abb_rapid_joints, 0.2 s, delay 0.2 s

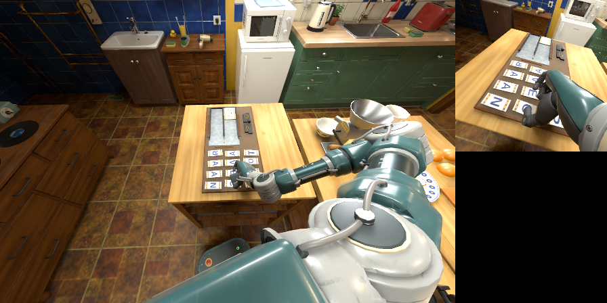R joints 55 70 -111 135 -12 -61 137, 368 -157 74, 20 41 -89, 91 -41 1, 27, tips 16 17 110, 16 75 107, 6 44 74, -10 40 66, -21 39 60. Torso joints 834. Base. Head -22 56. Camera 118 -32 683, 52 -21 -83, -38 -93 0
MoveAbsJ [54.7,70.3,-111.1,135.0,-12.4,-60.7,137.2], vmax, fine, tool0;
g_MoveTo 27.0;
Set_thumb [15.7,17.1,110.0];
Set_index [16.3,74.6,107.4];
Set_middle [5.9,43.7,74.0];
Set_ring [-10.2,40.4,65.8];
Set_little [-21.4,39.0,59.5];
Set_torso [833.6];
Set_base [0.0,0.0,0.0];
Set_head [-22.1,55.7];

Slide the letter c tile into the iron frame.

MoveAbsJ [52.1,68.9,-111.5,134.0,-15.7,-61.7,139.0], vmax, fine, tool0;
g_MoveTo 24.5;
Set_thumb [15.5,13.9,108.3];
Set_index [16.5,75.7,107.4];
Set_middle [5.7,43.6,73.9];
Set_ring [-10.1,40.9,65.9];
Set_little [-21.0,38.9,60.4];
Set_base [0.0,0.1,0.0];
